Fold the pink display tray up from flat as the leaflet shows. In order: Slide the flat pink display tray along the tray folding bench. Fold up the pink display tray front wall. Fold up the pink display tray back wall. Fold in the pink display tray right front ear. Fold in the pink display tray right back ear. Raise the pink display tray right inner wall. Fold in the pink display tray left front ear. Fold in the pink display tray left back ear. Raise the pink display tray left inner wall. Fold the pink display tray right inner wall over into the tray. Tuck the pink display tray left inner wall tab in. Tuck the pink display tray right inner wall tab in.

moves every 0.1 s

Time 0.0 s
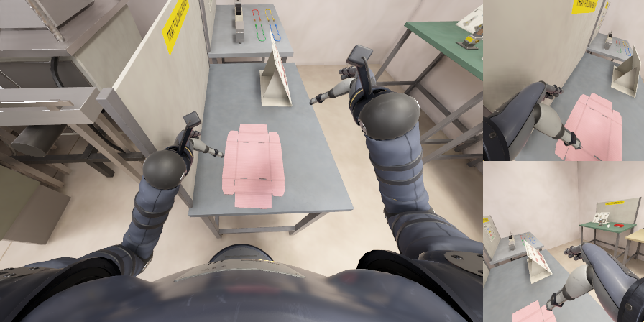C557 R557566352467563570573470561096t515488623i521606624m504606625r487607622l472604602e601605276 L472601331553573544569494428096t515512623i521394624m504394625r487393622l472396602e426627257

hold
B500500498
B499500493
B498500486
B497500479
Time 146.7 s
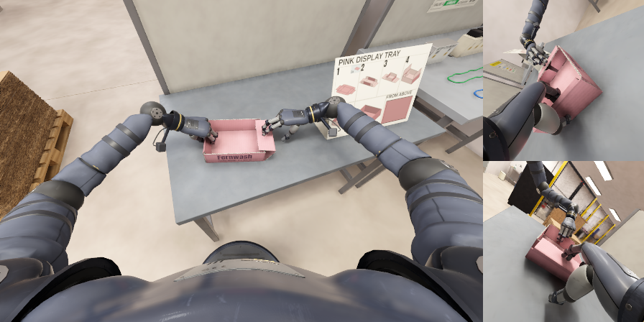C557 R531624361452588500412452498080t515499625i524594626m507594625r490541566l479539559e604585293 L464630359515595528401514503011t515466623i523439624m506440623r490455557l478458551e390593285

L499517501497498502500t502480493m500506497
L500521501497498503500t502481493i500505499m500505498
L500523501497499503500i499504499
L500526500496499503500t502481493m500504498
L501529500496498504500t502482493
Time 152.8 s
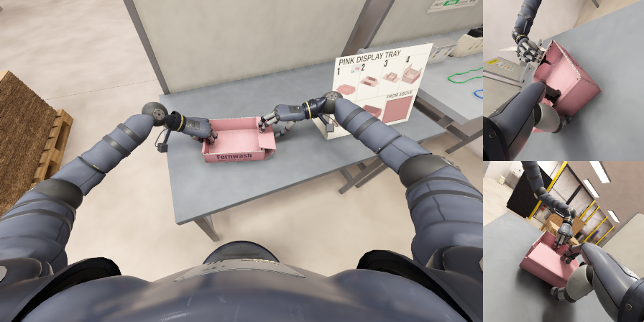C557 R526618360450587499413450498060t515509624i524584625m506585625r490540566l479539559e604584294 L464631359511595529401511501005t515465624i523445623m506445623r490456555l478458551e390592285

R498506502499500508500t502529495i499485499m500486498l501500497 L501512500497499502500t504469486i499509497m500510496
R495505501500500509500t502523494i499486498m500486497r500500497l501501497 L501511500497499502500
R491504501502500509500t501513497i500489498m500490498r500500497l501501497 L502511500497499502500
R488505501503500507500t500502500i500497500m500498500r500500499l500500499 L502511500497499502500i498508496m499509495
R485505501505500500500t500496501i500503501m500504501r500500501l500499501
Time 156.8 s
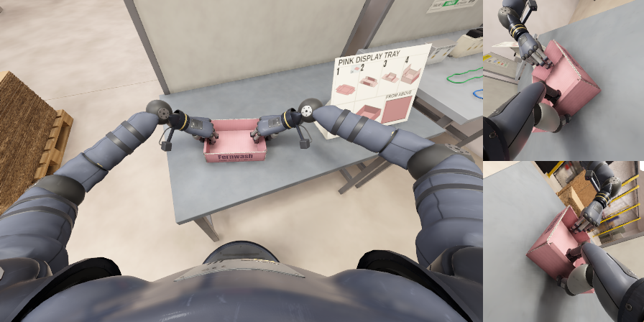C557 R519630360488595528401489494014t515535622i523565625m506564623r490544556l478541551e605577298 L465631360504596528400504499004t514465624i522445623m506446623r490456555l478458551e391591288

R499527501497502496500
R499529500497501496500
R499531500496500496500
R500531500496500498500i499493497m499495498l500501500
Rr500500501
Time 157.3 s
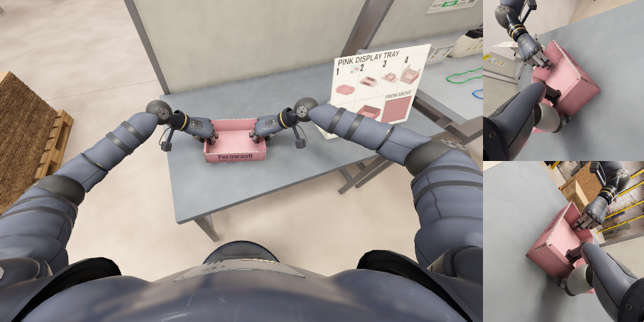C557 R518631361494595530400495496011t515534623i523560624m506560622r490543554l478541551e603576300 L465631360504596528400504499004t515465624i522446623m506446623r490456555l478458551e391591288

R501530499m500497499
hold
R502528499495500501500t503525490i499494498m500496498
R504523499495499504500t503527489i499493498m500495498
R505517499495498507500
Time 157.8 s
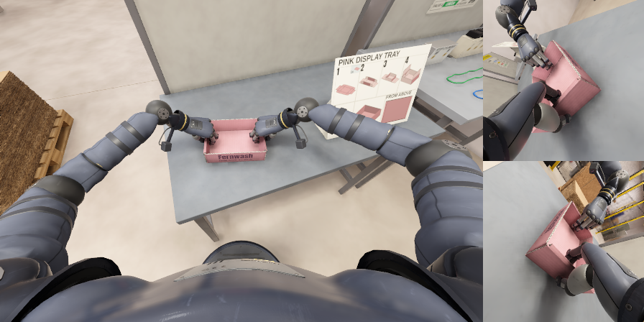C557 R519630361493595529400494496011t515533623i523560623m506559622r490544554l478542550e604576299 L465631360504596528400504499004t515465624i522446623m506446623r490456555l478458551e391591288

R506512500496498508500i499492497
R506508500496499508500
R505507500t504527488
R505507501 L501511502
hold
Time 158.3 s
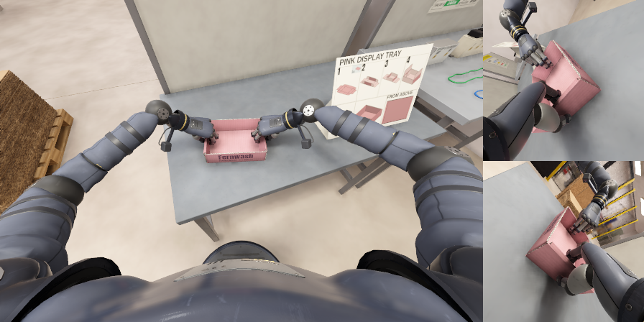C557 R519629360484595527401485493011t514534623i522561624m506560623r490545557l478542551e606578296 L465631359504596528400504500004t515465624i522446623m506446623r490456555l478458551e391591287

Rm499494497
Rt504529488i499488496m499490496
hold
R503507501498500502500 L500511501
hold
